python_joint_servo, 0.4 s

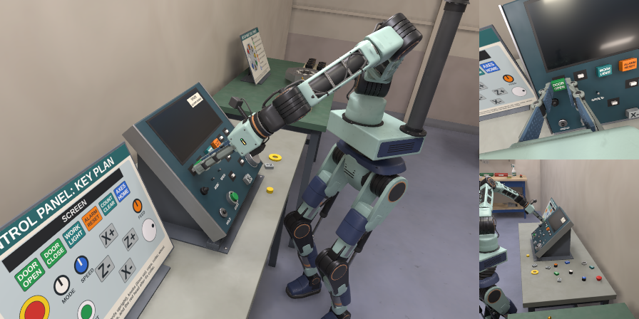R joints -55 55 -42 78 -14 40 81, 695 166 1012, 54 -46 -71, -64 -77 1, 31. Torso joints 390. Base. Camera 991 962 1480, -39 -79 -47, -91 40 9
arm.servo_j([-0.955, 0.957, -0.741, 1.365, -0.244, 0.703, 1.416])
arm.gripper.move(0.031)
torso.move(0.390)
base.move(0.000, 0.000, 0.000)

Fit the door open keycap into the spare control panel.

arm.servo_j([-0.956, 0.959, -0.744, 1.371, -0.245, 0.694, 1.419])
arm.gripper.move(0.022)
